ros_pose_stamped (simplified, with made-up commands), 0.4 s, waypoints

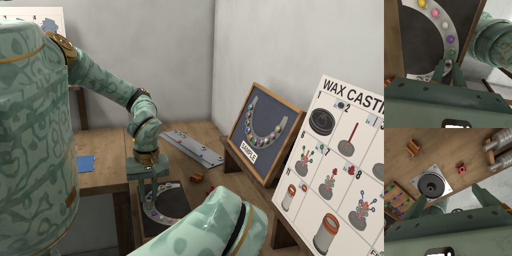R 456 -342 962, 0 0 -100, -8 -100 0, 110. L 309 126 878, 0 0 -100, -97 -24 0, 21. Base. Camera 417 -593 1394, 2 92 -39, 100 -1 1
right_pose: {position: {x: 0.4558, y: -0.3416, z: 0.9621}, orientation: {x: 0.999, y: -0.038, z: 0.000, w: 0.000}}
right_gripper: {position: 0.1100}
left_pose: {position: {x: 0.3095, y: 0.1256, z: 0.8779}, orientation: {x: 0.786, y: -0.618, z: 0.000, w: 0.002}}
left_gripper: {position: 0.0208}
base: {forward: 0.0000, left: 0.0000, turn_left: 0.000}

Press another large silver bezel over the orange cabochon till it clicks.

right_pose: {position: {x: 0.4559, y: -0.3416, z: 0.9621}, orientation: {x: 0.999, y: -0.038, z: 0.000, w: 0.001}}
left_pose: {position: {x: 0.3075, y: 0.1265, z: 0.8728}, orientation: {x: 0.786, y: -0.618, z: 0.001, w: 0.002}}
left_gripper: {position: 0.0001}
base: {forward: 0.0001, left: 0.0001, turn_left: 0.000}
